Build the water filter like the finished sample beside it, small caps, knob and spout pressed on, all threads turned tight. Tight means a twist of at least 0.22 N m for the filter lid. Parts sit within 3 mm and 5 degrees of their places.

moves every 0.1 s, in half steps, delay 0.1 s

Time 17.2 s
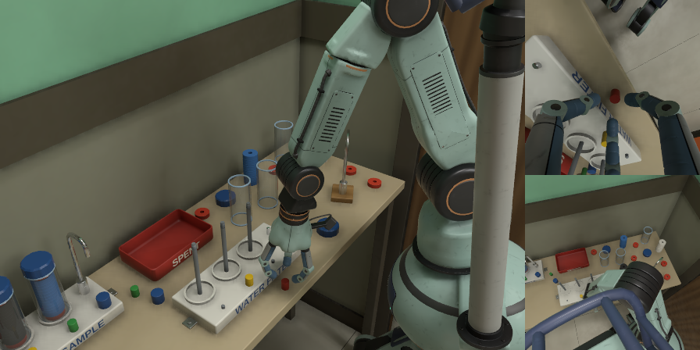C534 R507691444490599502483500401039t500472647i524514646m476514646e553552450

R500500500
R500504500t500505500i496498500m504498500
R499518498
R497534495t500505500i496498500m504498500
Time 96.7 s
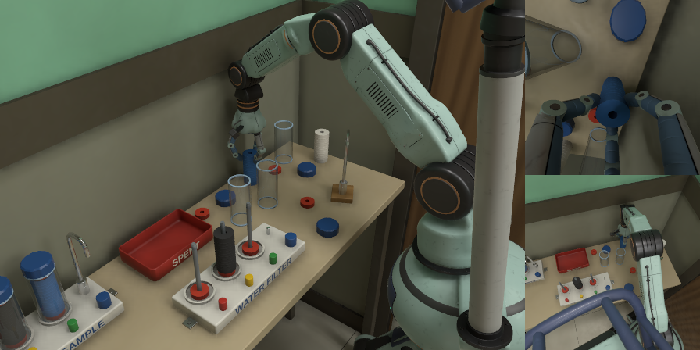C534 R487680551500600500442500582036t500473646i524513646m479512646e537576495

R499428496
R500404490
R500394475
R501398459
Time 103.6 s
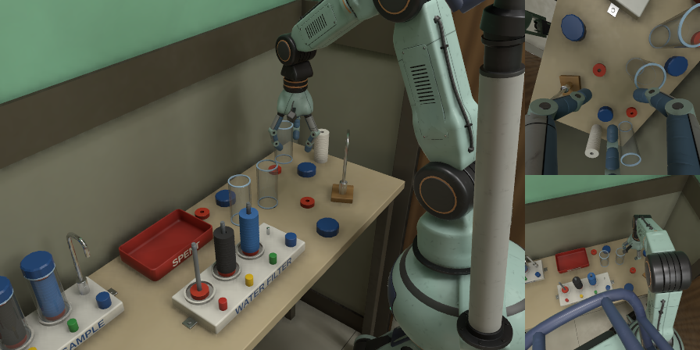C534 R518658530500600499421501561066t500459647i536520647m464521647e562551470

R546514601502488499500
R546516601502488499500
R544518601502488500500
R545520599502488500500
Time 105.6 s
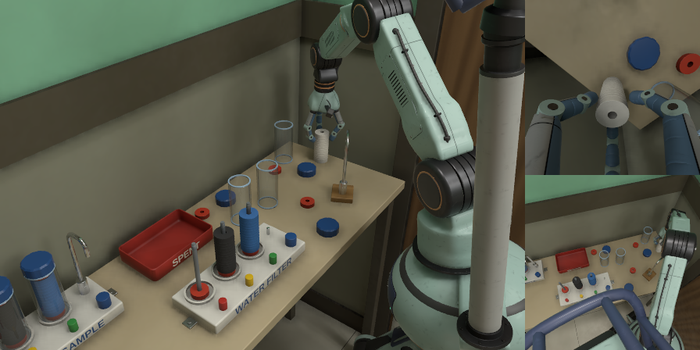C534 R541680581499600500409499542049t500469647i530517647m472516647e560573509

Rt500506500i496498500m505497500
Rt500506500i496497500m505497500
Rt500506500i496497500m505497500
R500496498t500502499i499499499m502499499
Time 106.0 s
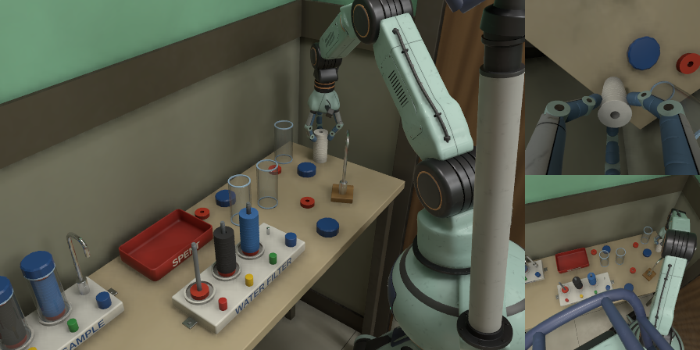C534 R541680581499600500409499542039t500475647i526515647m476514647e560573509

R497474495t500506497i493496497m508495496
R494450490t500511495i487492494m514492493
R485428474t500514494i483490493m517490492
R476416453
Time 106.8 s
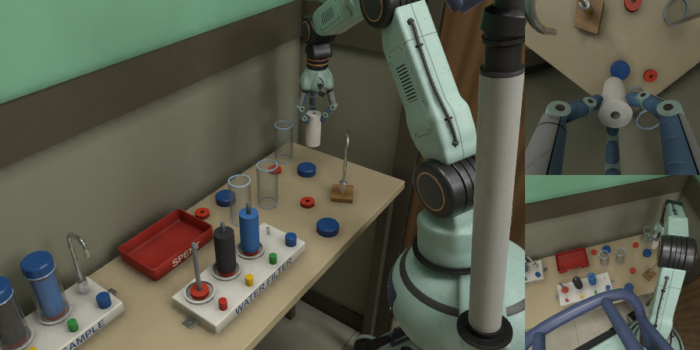C534 R532656565499600501409499541035t500477646i525514646m478513646e561560492

R454454413498498500500
R451458411
R449462408498498500500
R450466406
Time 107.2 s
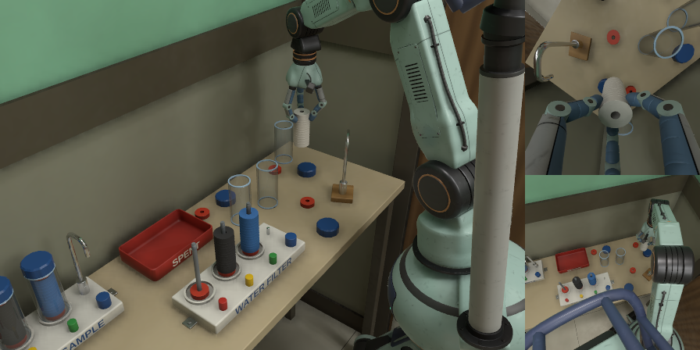C534 R522646546500600501408500540035t500477646i525514646m478513646e562553477

R452470407
R450472406500498502500
R450474406
R448476404498498500500
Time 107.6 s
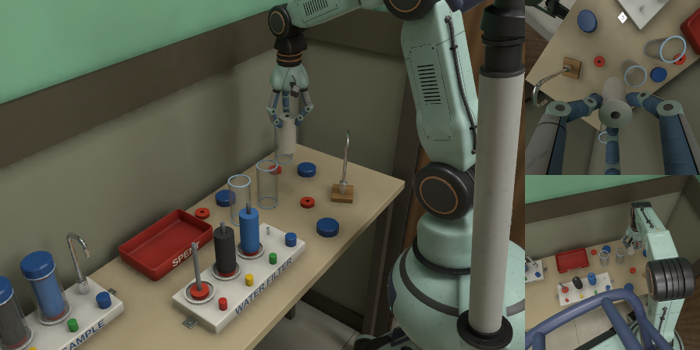C534 R511640525500600501408499539035t500477646i525514646m478513646e565549465

R448480406498498500500
R448482406498498501500
R448482404498498501500
R448484406
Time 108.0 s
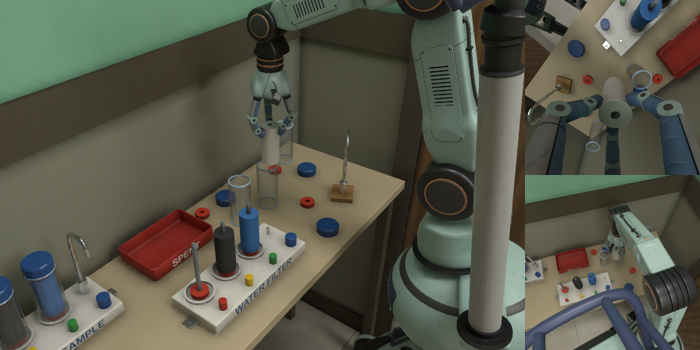C534 R500636504500600501407500538035t500477646i525514646m478513646e568547458

R446484405498498501500
R446486403
R446488403
R446490403500498502500
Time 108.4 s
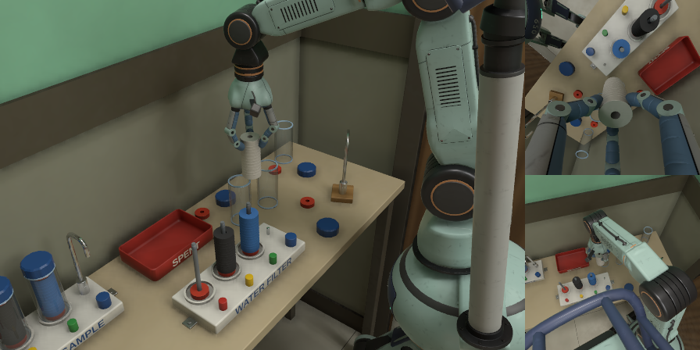C534 R489632483500600501407500537035t500477646i525514646m478513646e568546455

R446492403
R447494401498498500500
R446496403
R446496403498498501500
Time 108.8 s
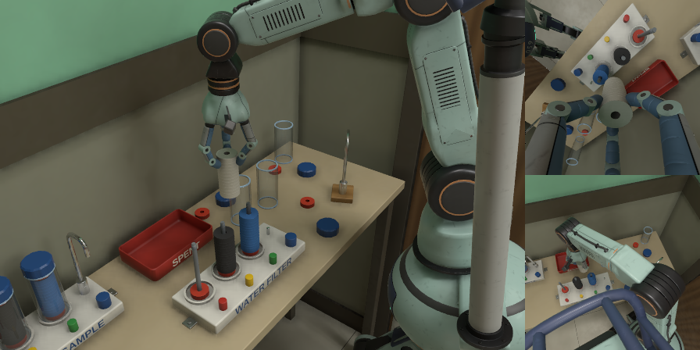C534 R477630460500600501407500536035t500477646i525514646m478513646e560549453

R447498401498498501500
R449502402
R452508413498498500500
R459512427i483491493m516492493
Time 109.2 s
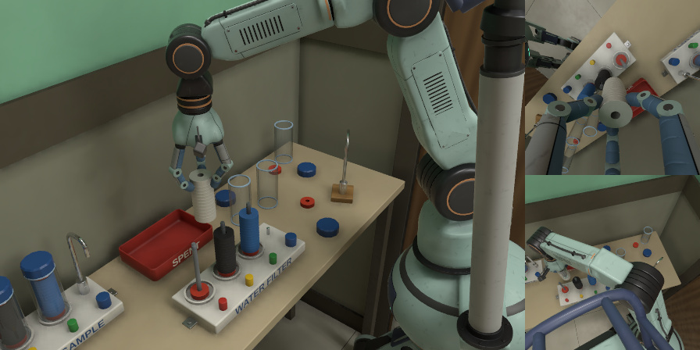C534 R467630441500600501406500535035t500477646i525514646m478513646e553551450

R475524455500498502500
R490532481
R499522498
hold
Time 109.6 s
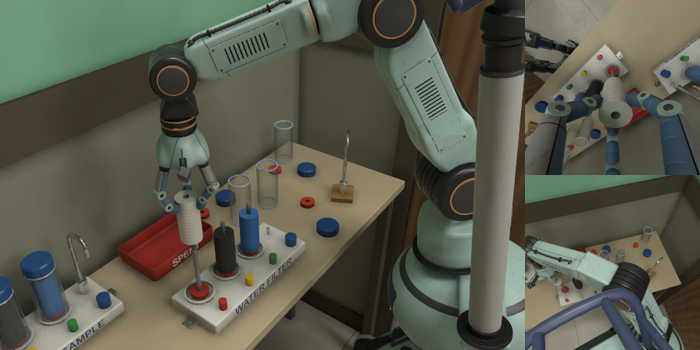C534 R462635433500600501406500534035t500477646i525515646m478513646e546555447

hold
hold
R501506502498500500500
R503512505496500501500
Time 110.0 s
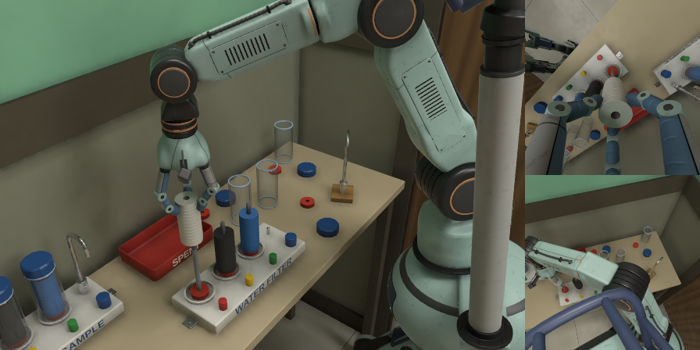C534 R462636433500600500406500534035t500477646i525515646m478513646e546555447

R503514505
R501512502
R500512500
R500510500
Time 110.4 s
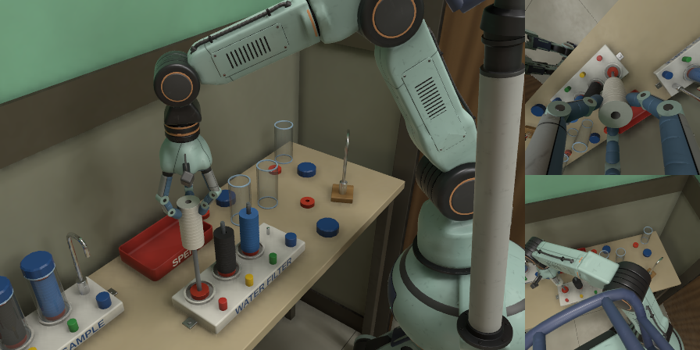C534 R463639434499600498406500534035t500477646i525515646m478513646e546555448

R500506500
hold
hold
R500524500
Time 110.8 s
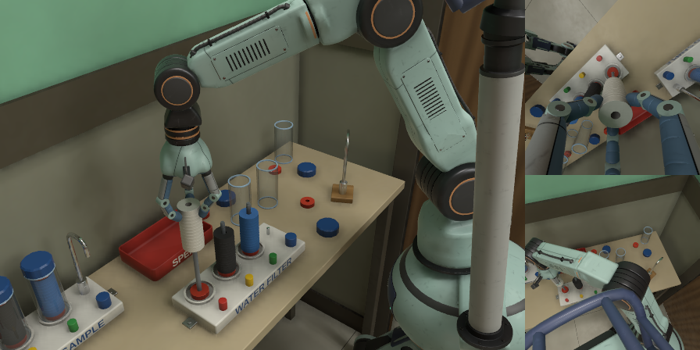C534 R463640434499600498406500534035t500477646i525515646m478513646e546555448

R500550500
R502574500
R502588499
R502594499
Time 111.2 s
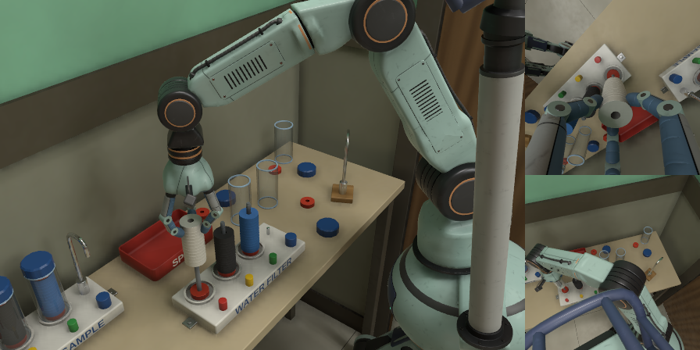C534 R463652434499600498406500534035t500477646i525515646m478513646e543556447

R500588500
R500566500
R502544500
R502522500
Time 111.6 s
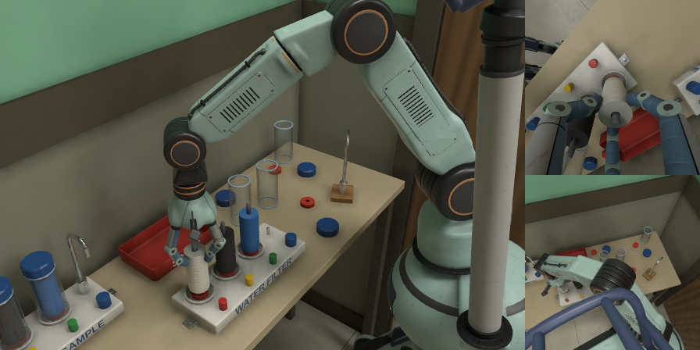C534 R463669434499600499406500534035t500477646i525515646m478513646e536561447

hold
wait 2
Rt500506498i491496497m508496497
R500502500500502500500t500501500i499500500m501500500
Rt500498500i502501500m498501500
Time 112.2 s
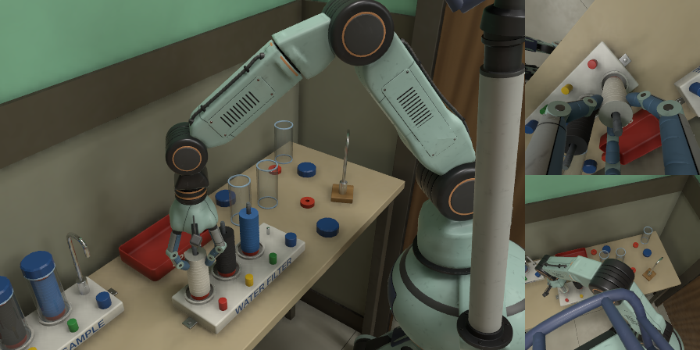C534 R463671434499600499406500534036t500477646i525515646m478513646e535561446

R500500500500500498500t500496500i503502500m496502500
R500498500t500487500i509505500m491505500
R500490500500498500500t500484500i511506500m489506500
R500466500t500489500i507504500m492504500
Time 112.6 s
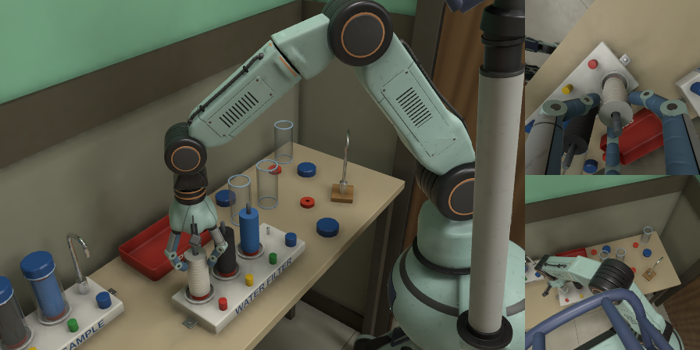C534 R463670434500600499406500534050t500469647i531518646m472517646e535562446

R501444502i501500500
R511424515
R520412529500502500500
R535418551
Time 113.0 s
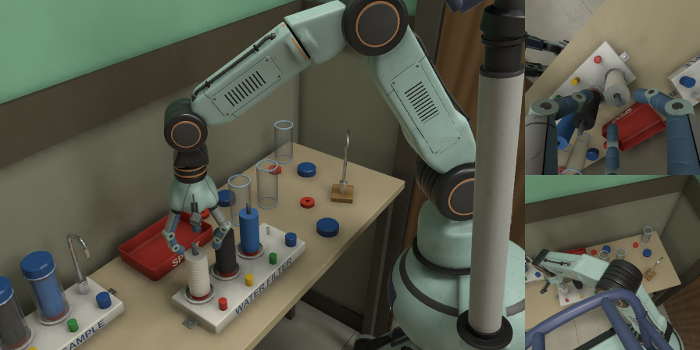C534 R464657436499600499406500534062t500461646i534520646m467519646e541558447

R550438569500502498500
R557462581500502498500
R560480586500502498500
R563496591500504498500
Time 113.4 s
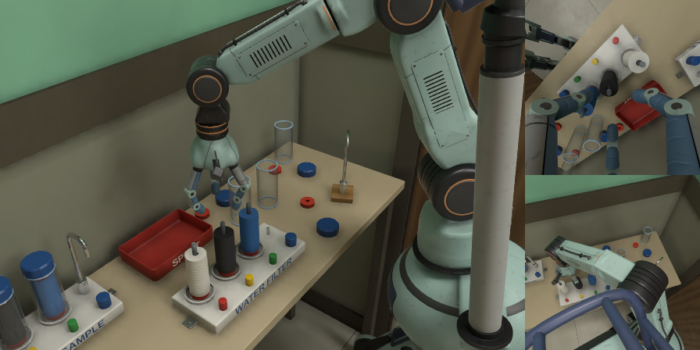C534 R475645451499600498406500535062t500461646i534519646m466519646e554551452

R563508591
R562516588502502499500
R562522586502502499500
R562530586
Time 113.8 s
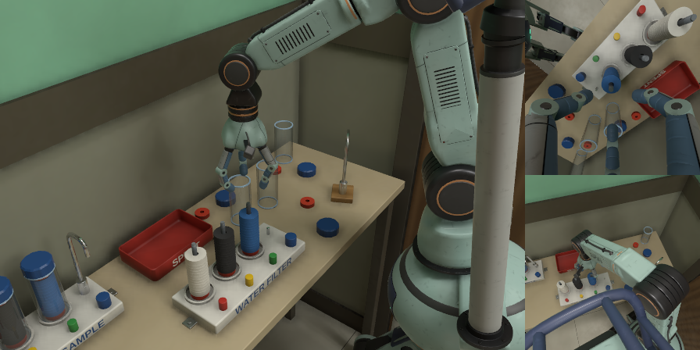C534 R489647470499600498407500537062t500461646i534519646m466519646e565547455

R560534586502502499500
R561538584502504499500
R559544581
R557550581
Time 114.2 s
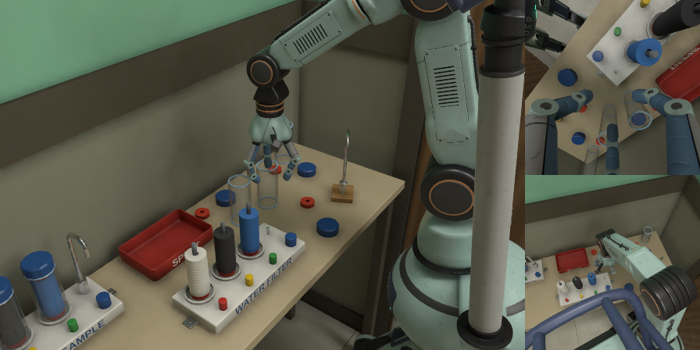C534 R502655489499600498408500539062t500461646i534519646m466519646e568547456

R555552581502502499500
R554558576502504499500
R553564574
R549572571
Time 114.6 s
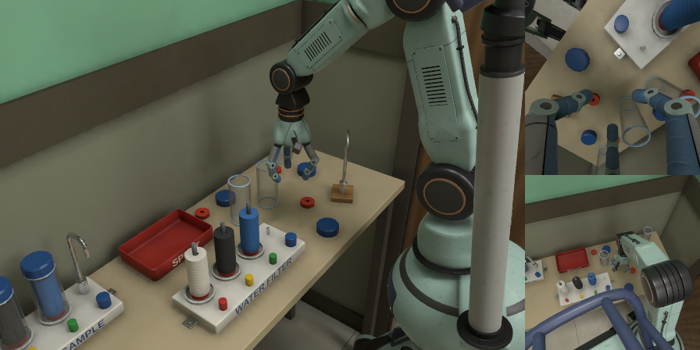C534 R514667506500600499409500541062t500461646i534519646m466519646e565548461

R545576564502502499500
R539582554
R531586544
R520574529
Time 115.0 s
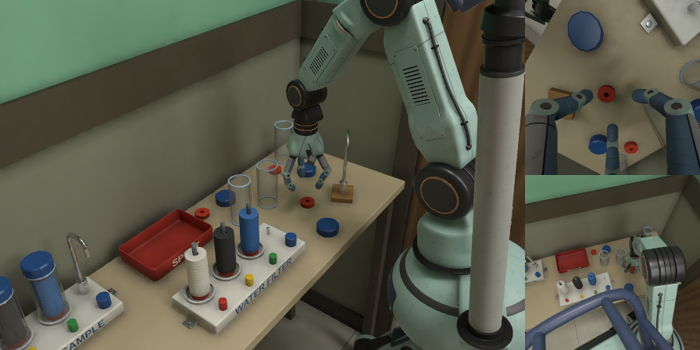C534 R524684519500600499409501542062t500461646i534519646m466519646e557553473

R511554515
R503528503
hold
R500502500
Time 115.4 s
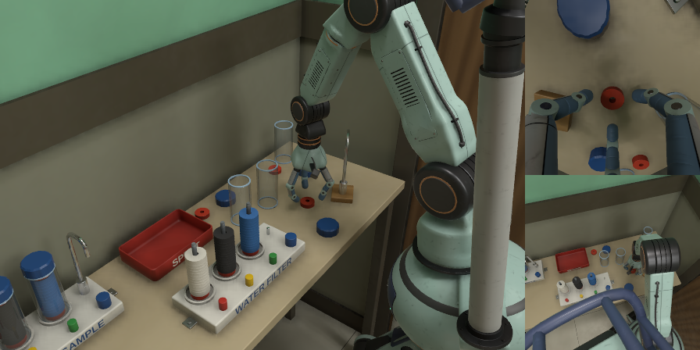C534 R526693522500600499409500542062t500461646i534519646m466519646e552559482

hold
R500502500t500505500i496498500m504498500
R500516500
R500530500t500505500i496498500
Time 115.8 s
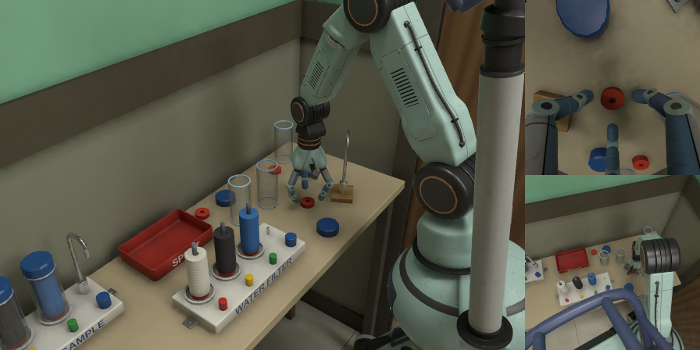C534 R526694522500600500409500542058t500463646i533519646m468519646e552559482

R500532500t500505500i496498500m504498500
R500524500500502502500t500505500i496498500m503498500
R502512500t500505500i496498500m503498500
R502504500t500505500i496498500m503498500
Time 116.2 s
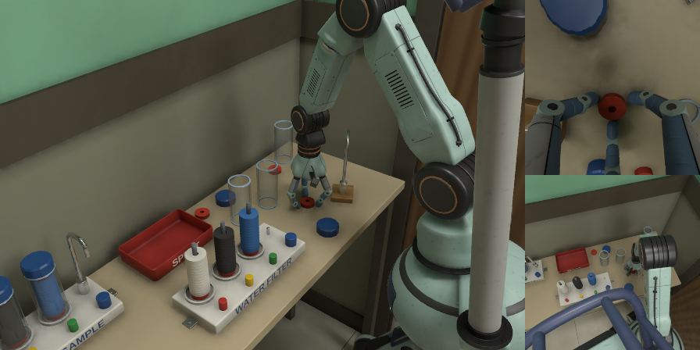C534 R525700522500600499409500542047t500470646i528516646m472517646e549562486

Rt500505500i496498500m503498500
Ri497498500m503498500
Rt500505500i496498500m503498500
Rt500504500i497498500m503498500
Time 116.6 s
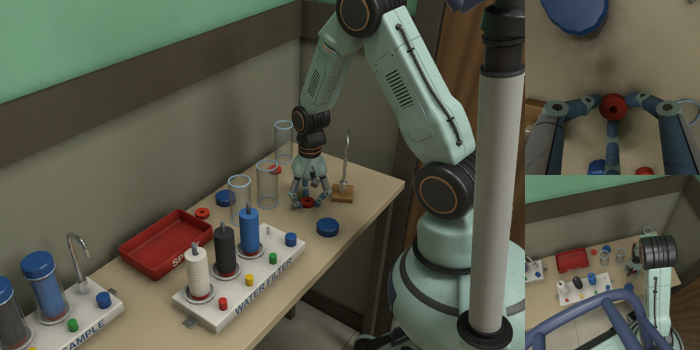C534 R526700522500600499409500542039t500474646i524514646m475515646e549562486

Rt500505500i497498500m503498500
R498498500t500501500i499499500m501499500
R496478499t500504498i494496498m505497498
R495452495t500505498i493495497m506497498
R491426486t500506498i492495497m507496498
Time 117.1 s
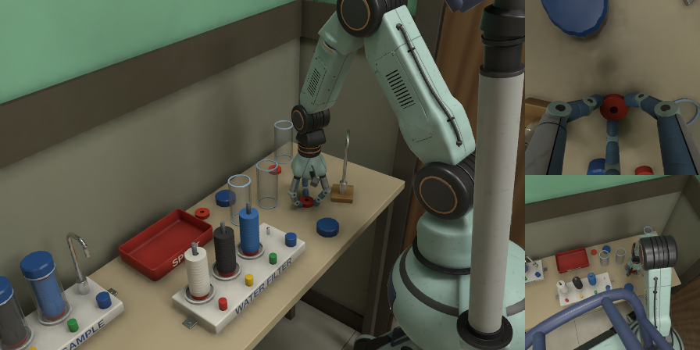C534 R525698522500600499409500542035t500476647i523514647m477513646e550561485

R483412476500502500500
R474408463
R468414454500504498500
R459422445
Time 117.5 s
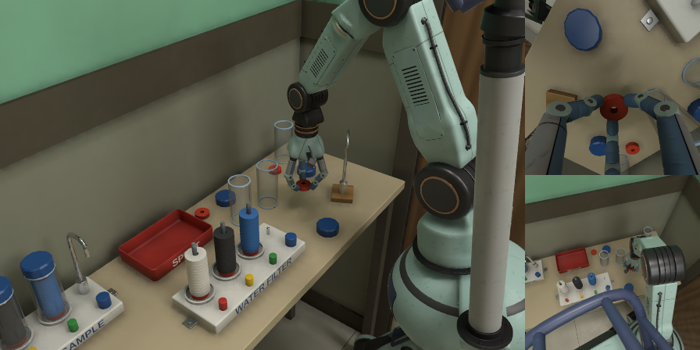C534 R522680517499600500410499543033t500477647i522513646m478513646e558553472

R455432438500504500500
R450438431498504501500
R449446429498504501500
R446452424498506500500
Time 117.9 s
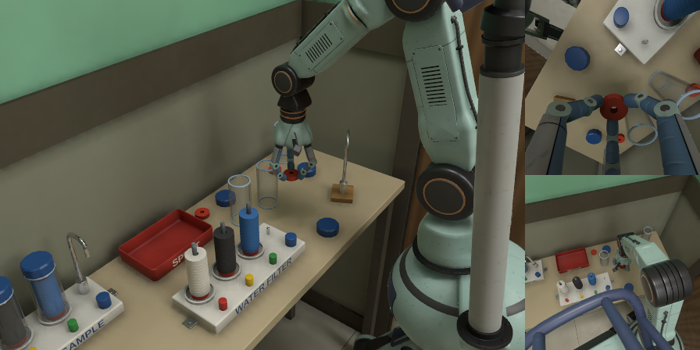C534 R511663501500600500411500546033t500477647i522513646m478513646e567547459

R444460421498506500500
R442466421498506501500
R441470419498506501500
R439474416500506502500
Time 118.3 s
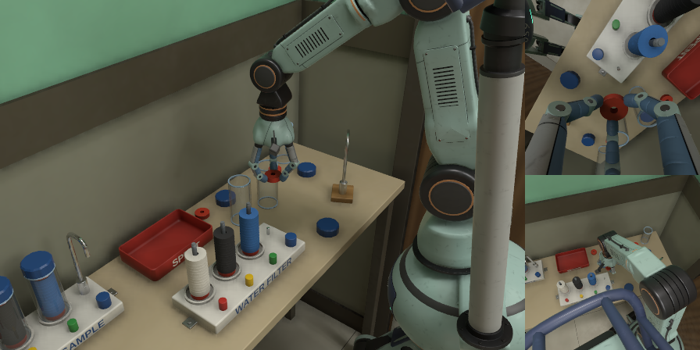C534 R501655486500600500413500550033t500477647i522513646m478513646e568547456

R440482414
R440488414498504500500
R440494414498506500500
R439502416498506501500
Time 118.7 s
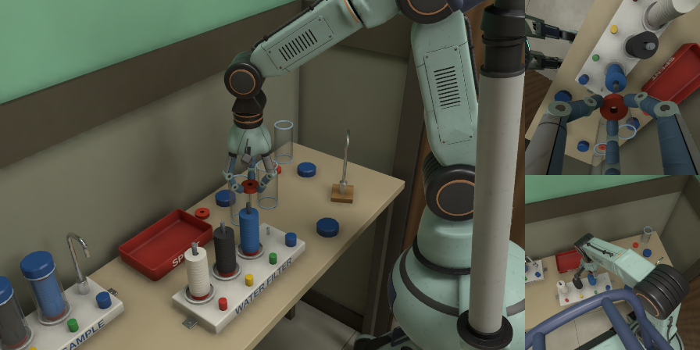C534 R488651468500600501415500553033t500477647i522513646m478513646e564548455

R446512424498506501500
R462524444
R477528466
R489518485
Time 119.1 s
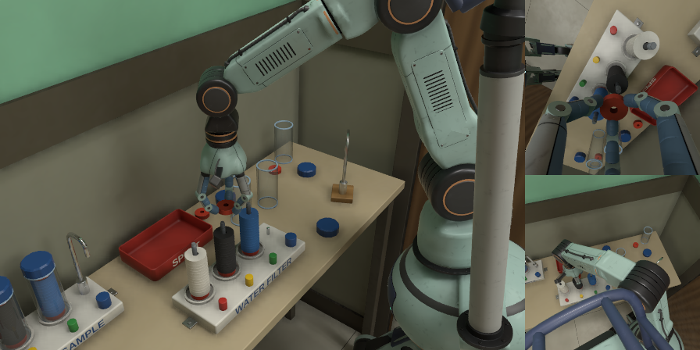C534 R477653452500600500417500556033t500477647i522513646m478513646e554551452

hold
hold
hold
R500506502
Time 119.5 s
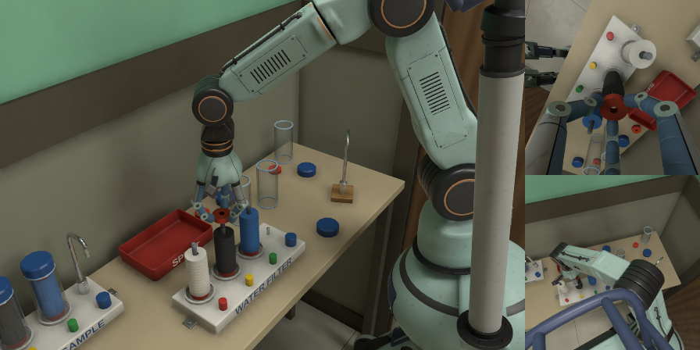C534 R475655450500600500417500556033t500477647i522513646m478513646e552552452

R500512502500502500500
R500514502
R500514502
R500512500
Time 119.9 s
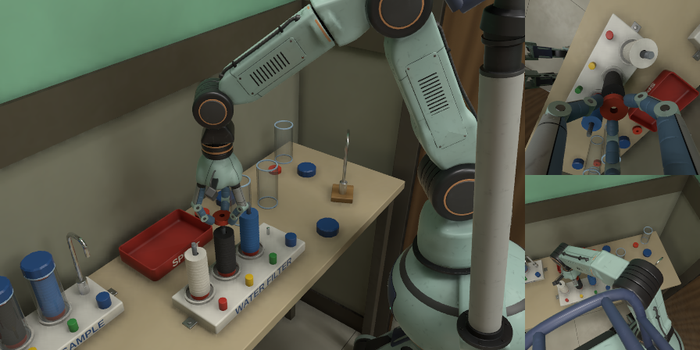C534 R475657450500600500418500557033t500477647i522513646m478513646e551552452

R500508500
R500504500m507498498
hold
hold
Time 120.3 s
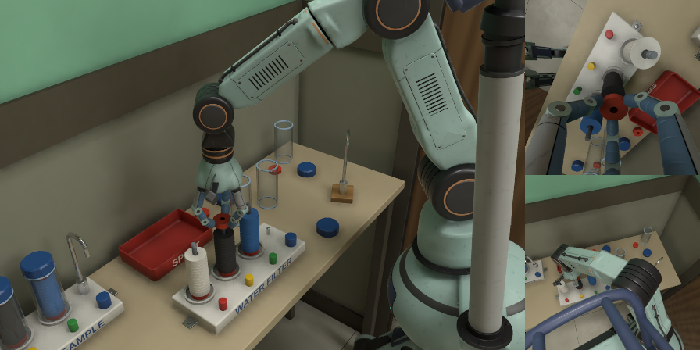C534 R475659450500600500418500557033t500477647i522513646m478513646e550553452

R500514500
R500526500
R500528500
R500524500
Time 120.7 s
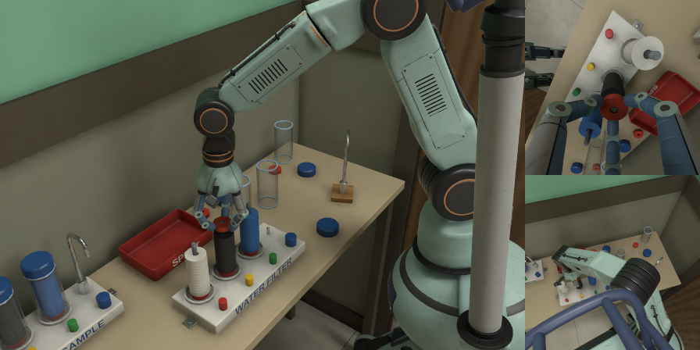C534 R475662450500600500418500557033t500477647i522513646m478514646e549553452

R502514500
hold
hold
hold
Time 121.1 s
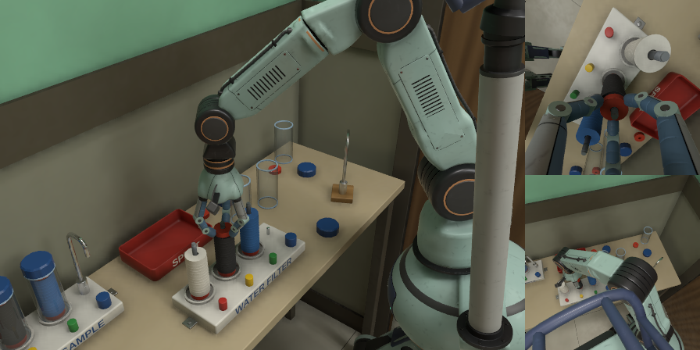C534 R475665450500600500418500557033t500477647i522513646m478514646e547554452

Rt500503499i496497499m503498499
Rt500501500i499500500m501500500
Rt500498500i502501500m498501500
Rt500496500i503502500m496502500
R498498500t500487500i509505500m490505500
R498490500t500476500i520511500m480511500
R500472500i516509500m484509500
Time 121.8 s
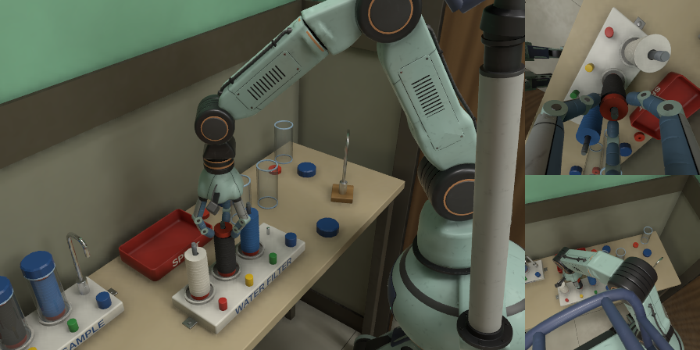C534 R475664450500600500418500557048t500469647i528516647m472517647e547554452

R503456507m489506500
R509450533
R517454561t500499500
R522466583500502500500
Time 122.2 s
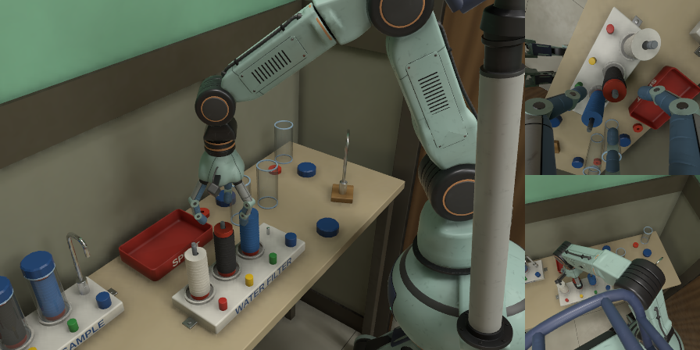C534 R477655455500600500418500557080t500452647i542524647m459524647e552552453

R525478594
R528488601500502498500
R528492603
R528498603502502500500
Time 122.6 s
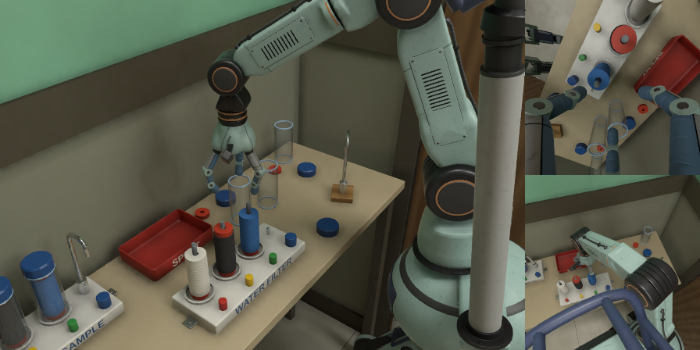C534 R482651476500600499418500558080t500452647i542524647m459524647e557550457

R528500601502504500500
R528502601
R528506603502502499500
R526508600
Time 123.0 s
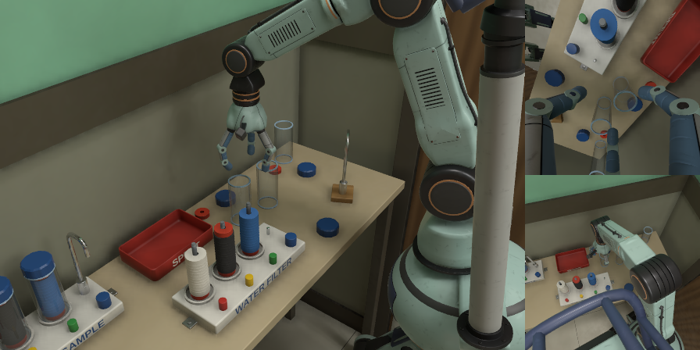C534 R488651498499600499420500559080t500452647i542524647m459524647e558550461

R528508603502502499500
R528508603
R528510603500504500500
R526512600
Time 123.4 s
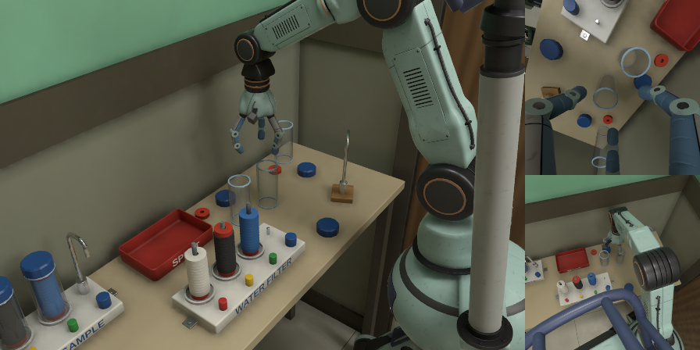C534 R495653523500600499421500561080t500452647i542524647m459524647e554554471

R528514601
R528514601502502499500
R528514601
R526516600502502500500
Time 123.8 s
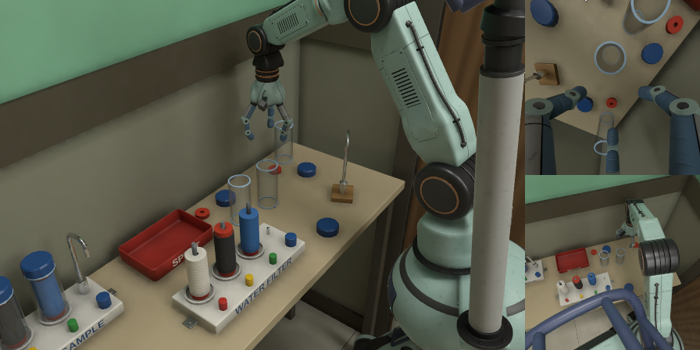C534 R500655542500600499422501562080t500452647i542524647m459524647e552558480

R526518600502502500500
R526518600502502500500
R528520601
R525522596502502500500
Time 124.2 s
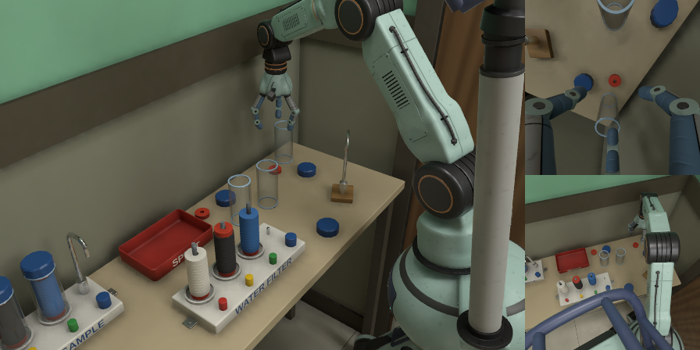C534 R506659564500600499422500563080t500452647i542524647m459524647e550566494

R523524587502504500500
R518524566
R512522544
R507512524
